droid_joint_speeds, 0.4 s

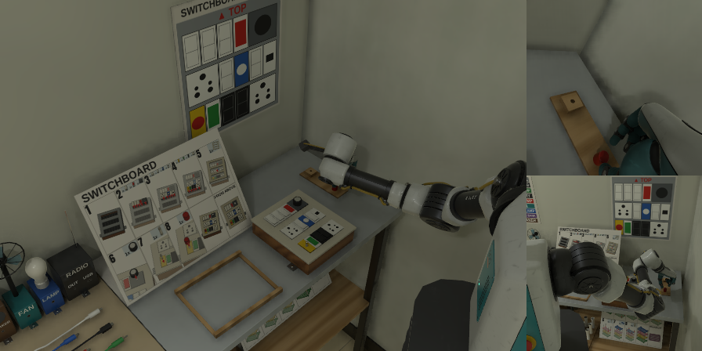R joints 18 39 71 0 -83 79, 419 -631 46, 0 -2 -100, 2 -100 2, 14, tips 15 26 124, 15 67 125, 7 44 74, -10 40 66, -21 39 59. Torso joints 368. Base. Camera 237 612 1051, 25 -74 -63, -95 -32 0

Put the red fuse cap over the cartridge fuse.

[0.01, -0.05, -0.11, -0.06, 0.11, 0.02, 0.95, -0.002, 0.023, 0.000, 0.000, -0.026, 0.000, 0.000, 0.000, 0.000, 0.000, 0.000, 0.000, 0.000, 0.000, 0.000, 0.000, 0.000, 0.000, 0.000]
